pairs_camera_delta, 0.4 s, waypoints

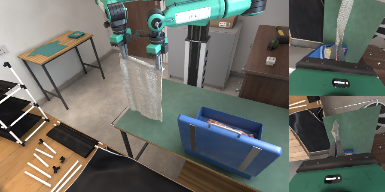R -98 -205 886, 12 75 65, 52 -60 61, 4. L 68 -139 811, 12 75 65, 51 -61 61, 4. Base. Camera 1610, -11 -75 -65

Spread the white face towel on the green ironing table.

R: position x=+2 y=+3 z=+4 rotation rx=+0.0 ry=-0.1 rz=+0.1 grip=-1 | L: position x=+3 y=+2 z=+2 rotation rx=-0.2 ry=+0.2 rz=-0.2 grip=-4 | base forward=+0 left=+0 turn_left=+0.0
